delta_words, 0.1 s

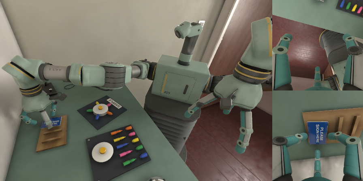R -341 451 376, 0 100 0, -22 0 -98, 62, tips 0 -39 141, 33 19 141, -34 19 141. L 265 269 259, 0 100 0, -95 0 33, 142, tips 0 82 147, 71 -41 147, -71 -41 147. Base. Camera 1324, 5 57 82, 100 -10 0

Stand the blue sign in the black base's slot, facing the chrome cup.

R down 8 close 9t500505498i495497499m506497499 L right 0 B500500500
